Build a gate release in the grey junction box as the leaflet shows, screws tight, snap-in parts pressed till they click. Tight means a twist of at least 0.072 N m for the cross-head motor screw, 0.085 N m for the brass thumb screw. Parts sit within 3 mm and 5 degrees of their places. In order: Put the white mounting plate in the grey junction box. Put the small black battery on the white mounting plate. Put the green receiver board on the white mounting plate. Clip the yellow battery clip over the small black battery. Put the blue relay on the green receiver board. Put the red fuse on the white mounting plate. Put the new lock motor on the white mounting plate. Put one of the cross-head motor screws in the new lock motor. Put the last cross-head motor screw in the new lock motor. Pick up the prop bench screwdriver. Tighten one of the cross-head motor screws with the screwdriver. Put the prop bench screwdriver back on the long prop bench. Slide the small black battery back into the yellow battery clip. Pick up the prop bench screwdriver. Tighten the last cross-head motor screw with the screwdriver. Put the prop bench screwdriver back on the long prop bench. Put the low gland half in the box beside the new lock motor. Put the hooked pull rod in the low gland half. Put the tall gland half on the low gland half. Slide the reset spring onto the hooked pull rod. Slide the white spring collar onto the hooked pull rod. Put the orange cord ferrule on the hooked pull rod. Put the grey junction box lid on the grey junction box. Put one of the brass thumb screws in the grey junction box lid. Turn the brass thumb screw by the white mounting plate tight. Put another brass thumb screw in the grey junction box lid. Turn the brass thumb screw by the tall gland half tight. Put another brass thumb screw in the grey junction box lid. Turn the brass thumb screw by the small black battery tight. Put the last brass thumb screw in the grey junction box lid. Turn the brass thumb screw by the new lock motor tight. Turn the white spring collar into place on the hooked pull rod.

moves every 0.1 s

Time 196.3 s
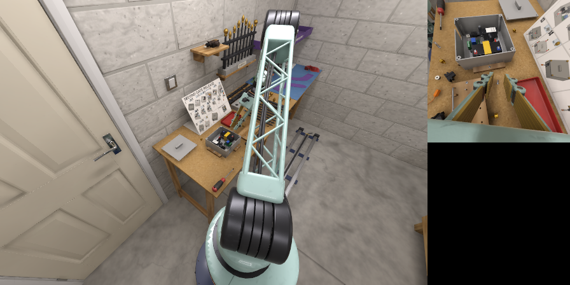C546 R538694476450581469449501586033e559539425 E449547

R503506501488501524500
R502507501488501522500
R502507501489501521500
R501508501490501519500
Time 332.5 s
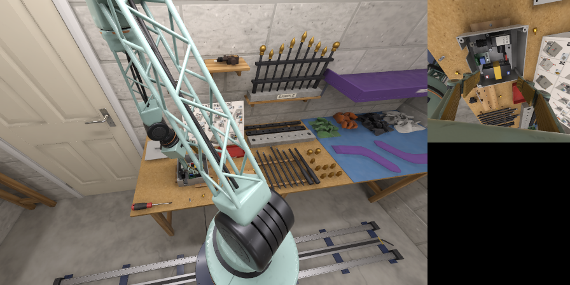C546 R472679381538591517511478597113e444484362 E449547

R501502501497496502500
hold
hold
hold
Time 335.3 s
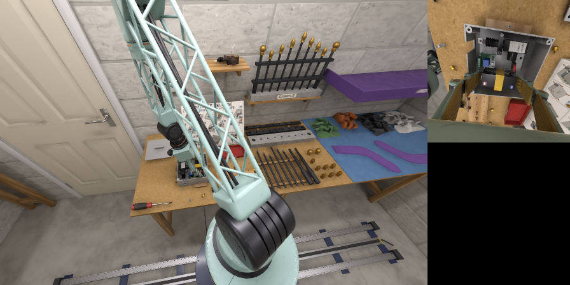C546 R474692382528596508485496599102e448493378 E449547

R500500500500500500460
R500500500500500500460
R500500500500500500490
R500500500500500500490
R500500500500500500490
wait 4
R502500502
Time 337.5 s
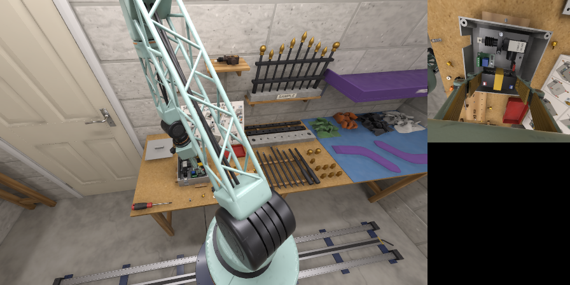C546 R477692385527596508485496599096e452493380 E449547

hold
hold
R499500501
R499501501
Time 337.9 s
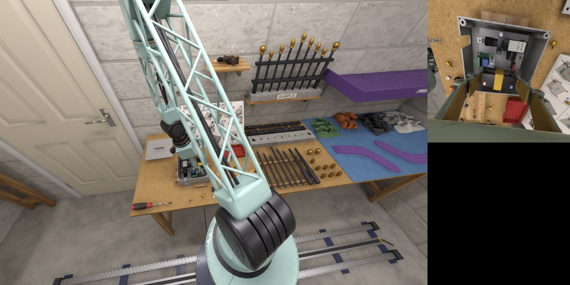C546 R477692385528596508485496599096e452493380 E449547

R499502501500500501500
R500503501499500502500
R500504501499500502500
R500505501499500502500
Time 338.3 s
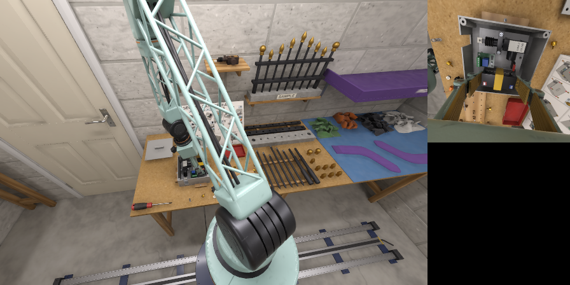C546 R477692385526596506485498599096e454493381 E449547

hold
hold
R499503500
R499502500500500500500
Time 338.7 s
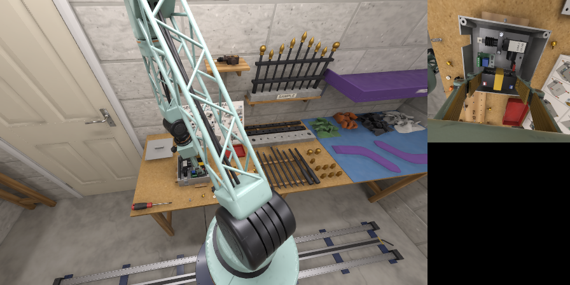C546 R477692385526596506485498599096e454493381 E449547

hold
R498502501
hold
hold
hold
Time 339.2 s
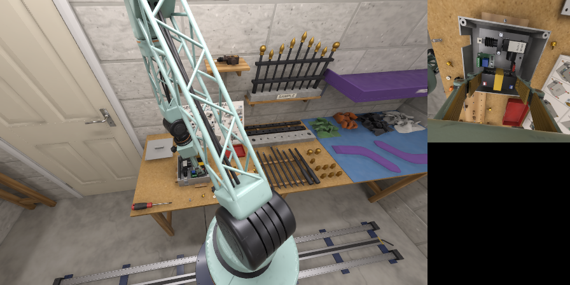C546 R477692385525597506485498599096e454493381 E449547

R499500500
R499499500
R499499500500499500500
hold
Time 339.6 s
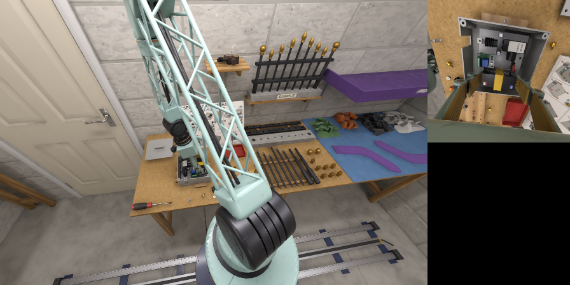C546 R477692385525597506485498599096e454493381 E449547

R500499500
hold
hold
hold
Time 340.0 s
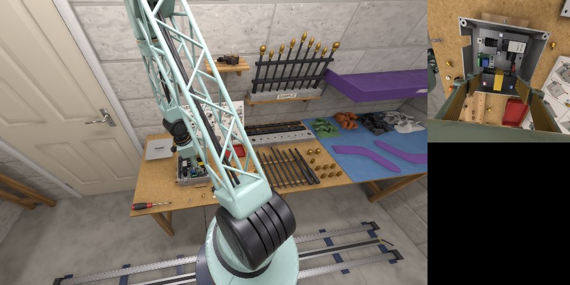C546 R476692385525597506484498599096e454492381 E449547

hold
R501501500
R501503500499500501500
hold
R500503500
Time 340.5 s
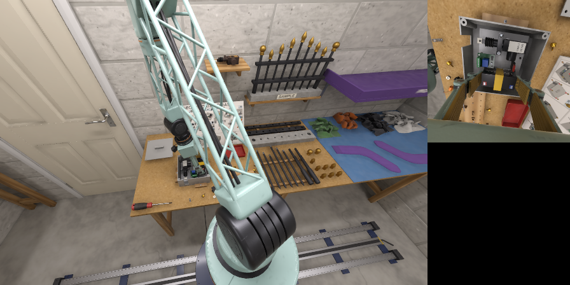C546 R477692385524597505484499599096e456492382 E449547

hold
hold
hold
R500501500
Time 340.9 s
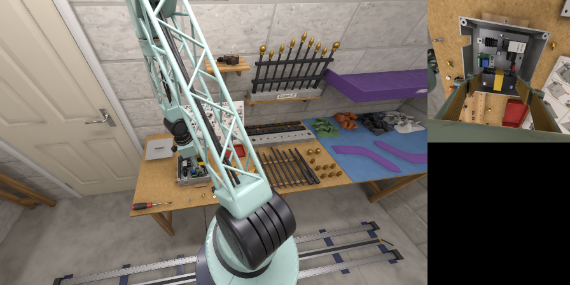C546 R477692386524597505484498599096e455492382 E449547

R500499500
R501498499
R503498499500501500500
hold
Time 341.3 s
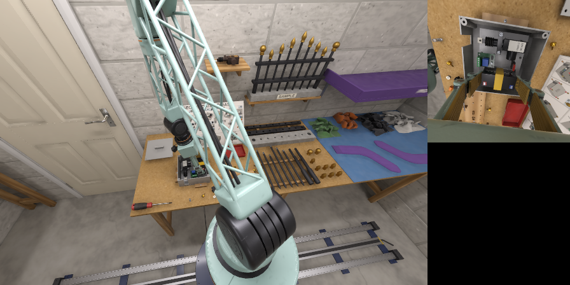C546 R477692385524597506484498599096e456492382 E449547

hold
hold
hold
R500499500
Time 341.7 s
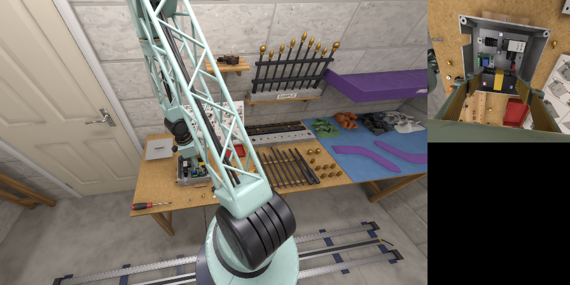C546 R477692385525597505485498599096e456492382 E449547

R500501500
R500501500499500501500
R500501500
R500500500500500501500
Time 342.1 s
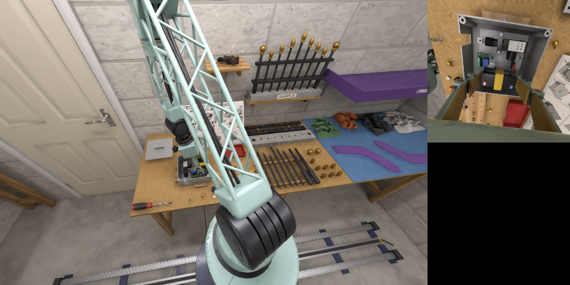C546 R478694385524597504485499599096e456494384 E449547

hold
hold
hold
R500498500
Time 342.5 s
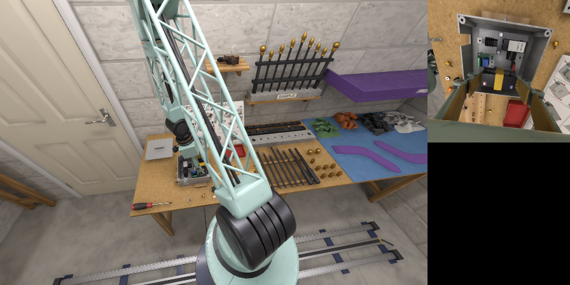C546 R478694385524597504485499599096e456494384 E449547

hold
R500497500
R500496500
R500496500
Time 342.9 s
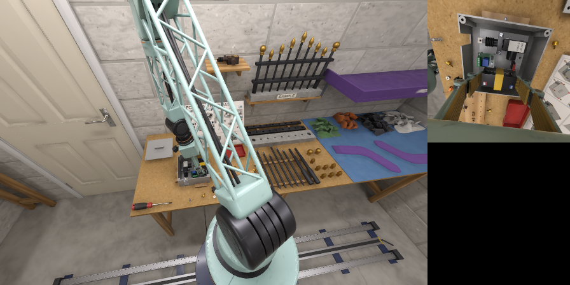C546 R478693385524597505485499599096e456493383 E449547

hold
hold
R500500500499500502500
R500501500
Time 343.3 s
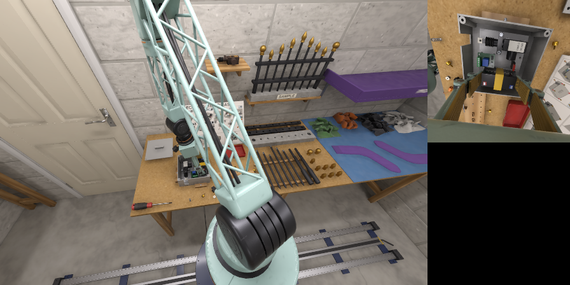C546 R478694385523597504485500599096e457493384 E449547

R501502500499500502500
R501501500500501502500
hold
hold
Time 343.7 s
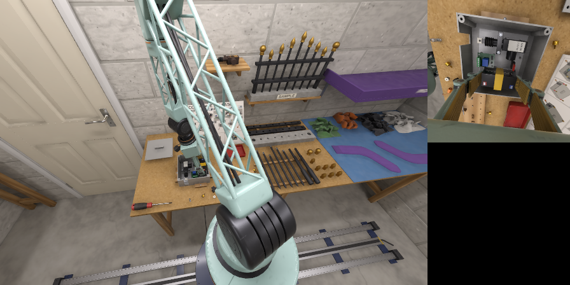C546 R478695386521598503486500599096e459494386 E449547

R500499500
hold
hold
hold
hold
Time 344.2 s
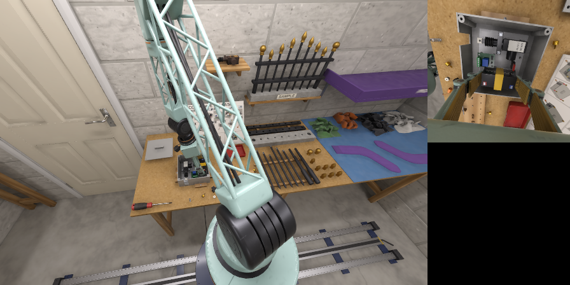C546 R478695386521598503486500599096e459494386 E449547

R499500500
hold
hold
R500500501500500501512
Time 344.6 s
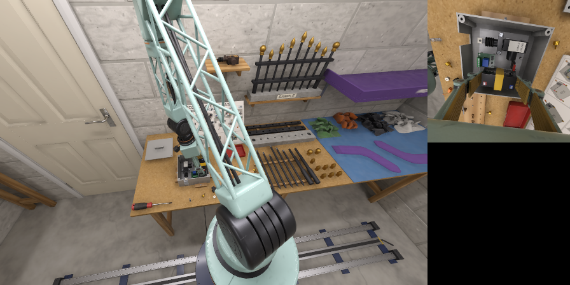C546 R478695385522598503485500599096e458494385 E449547

hold
hold
hold
hold
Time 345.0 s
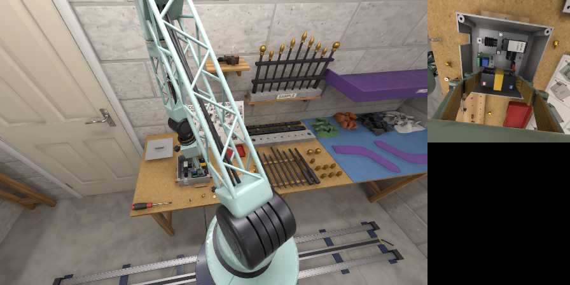C546 R478695386521598503485500599108e459494386 E449547

hold
R500498500
R500491500
R500483500
R500477499
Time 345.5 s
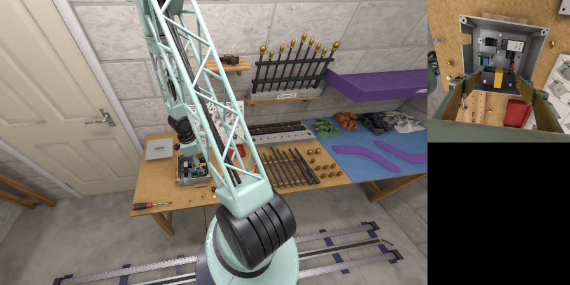C546 R478691386521598503485500599108e461490383 E449547

R499474499501502499500
R497473497505510496500
R494474495510519492500
R490475493513524490500
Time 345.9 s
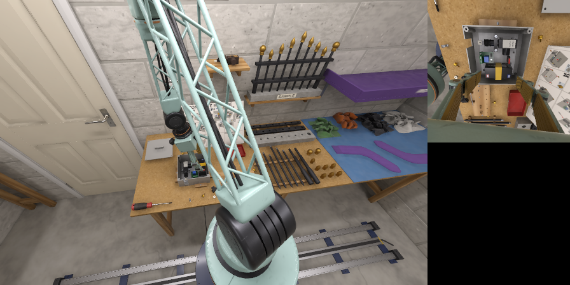C546 R476679385526596508500492600108e460480370 E449547

R487476492515525489460
R484478490516525490460
R481480489517525491460
R479481488517524491460
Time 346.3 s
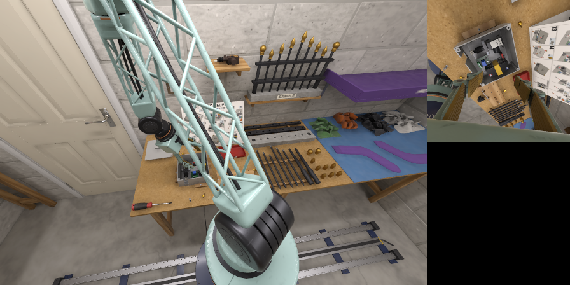C546 R471670381541590516531471591098e447477354 E449547

R477482486518524491461
R475484486518523492500
R474486485519523493500
R473488484520523494500
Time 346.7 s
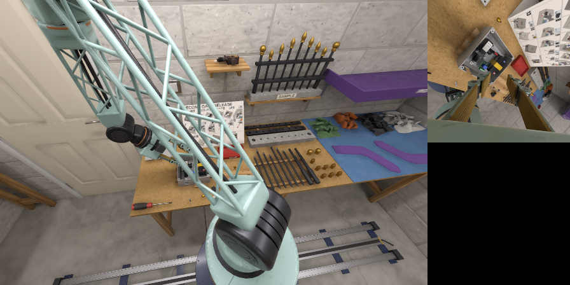C546 R461662375556580521554445563052e432480341 E449547

R471489483520522494500
R469490482521522494500
R468492481522522494500
R468493481522521494500
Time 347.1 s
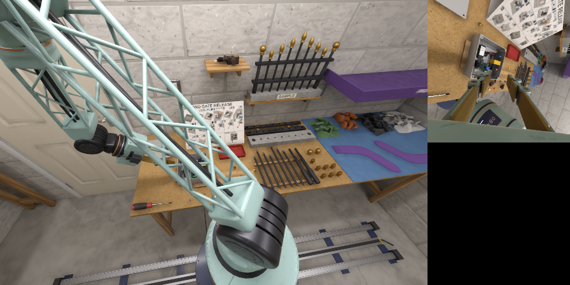C546 R448657367569568523564427522052e417487331 E449547

R468494482522520494500
R468496482523519494500
R467497481524519494500
R467498481525519493500
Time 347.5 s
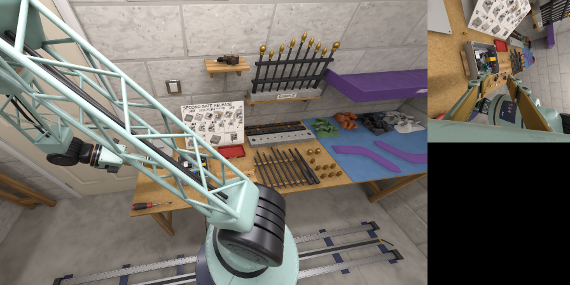C546 R434654359581555522559423477052e403499325 E449547

R468499482525518493500
R469501482525516493500
R471501482526516493500
R472502483527515492500
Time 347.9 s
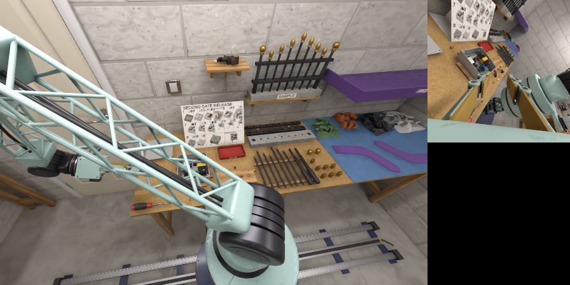C546 R418653349591538517539438432052e390514321 E449547

R473504485527514492500
R476505486527513491500
R480505488525512491500
R488504494516507494500
